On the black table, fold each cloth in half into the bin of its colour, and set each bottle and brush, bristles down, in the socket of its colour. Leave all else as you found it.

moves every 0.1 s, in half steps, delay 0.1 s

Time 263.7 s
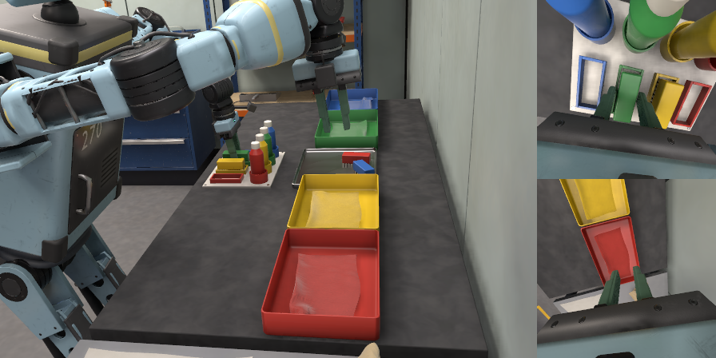C523 R524577481512599498598488482024e456538439 L465645639516599497481500402044e403547674

hold
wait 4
L498486501
L496472501
L496454501
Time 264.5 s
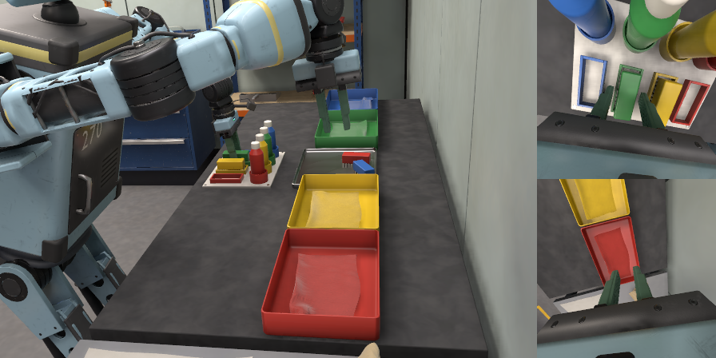C523 R524577481512599498598488482024e456538439 L465643639516599497481500402044e402547674

L496438501e468480497
L504424499501502502500
L513418496501504504500
L531420493501504504500
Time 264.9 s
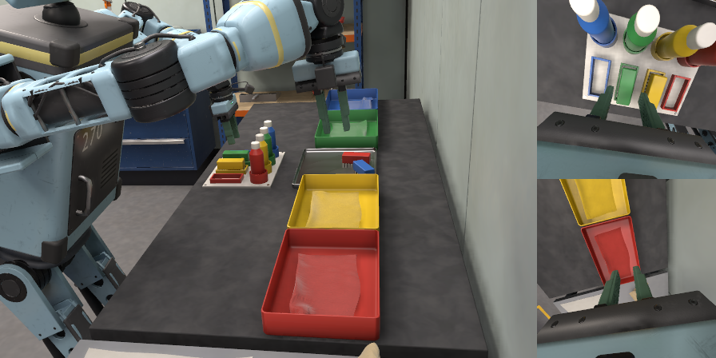C523 R524577481512599498598488482024e456538438 L465626639515599497480500402044e395541674

L547432489502504506500
L566454483502506506500
L578476480501506504500
L585488478501504504500
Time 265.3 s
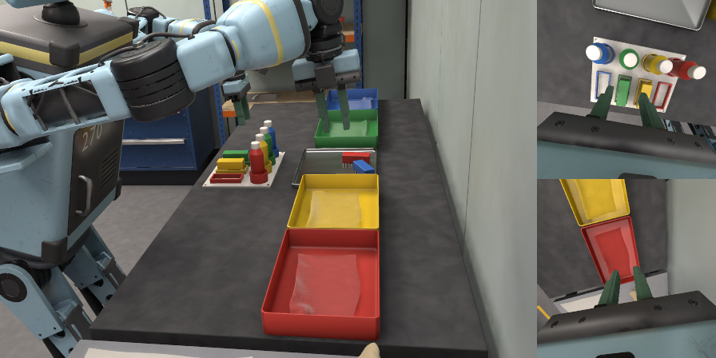C523 R524577481512599498598488482024e456538438 L476616636512599497476500403044e402545674

L589494475501504504500
L589500475501504504500
L587506477501504502500
L585510478501504502500e585542463
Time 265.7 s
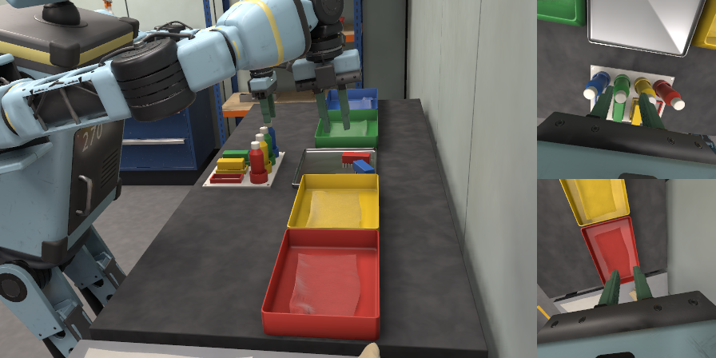C523 R524577481512599498598488482024e456538438 L498615630508600497472499404044e426561669

L585512478502504501500e582534458
L585514478502504501500e579530455
L583516478
L584518480502502501500
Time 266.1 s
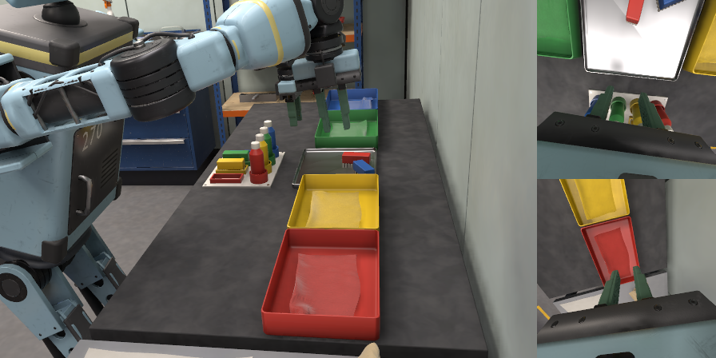C523 R524578481512599498598488482024e456539438 L516618626506600498470500405044e444568659

L584520480
L584528480
L584532480500500500500
L580534482500502500500
